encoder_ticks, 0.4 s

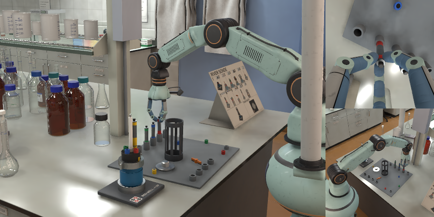R joints 12 58 57 1 61 -107, 642 -140 913, -1 0 -100, -8 100 0, 9, tips 0 -11 146, 12 7 146, -11 5 146. Torso joints 313. Base. Camera -303 1311 1446, 52 -81 -27, -84 -54 1
2186,2705,2697,2061,2741,831,9,0,-11,146,12,7,146,-11,5,146,313,0,0,2048

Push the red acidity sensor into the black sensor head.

2183,2649,2693,2060,2802,835,10,0,9,134,-13,-7,127,14,-8,127,313,0,0,2048
